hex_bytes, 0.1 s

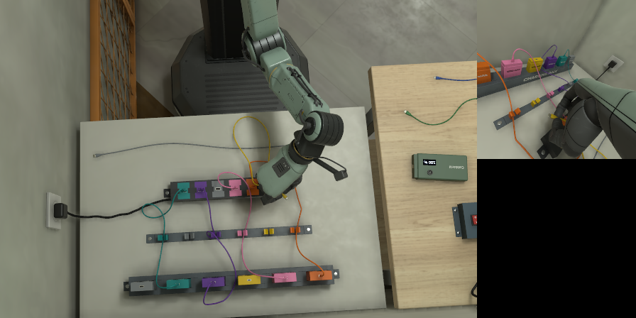R 112 1326 179, 9 98 -15, -87 1 -49, 0, tips 22 47 128, 25 65 130, 8 54 76, -13 51 68. Base. Camera 2269, 0 98 20, 100 0 0

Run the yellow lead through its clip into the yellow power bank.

8858818807A67EC8F9FFF800800800800800800800800800800800800800800800
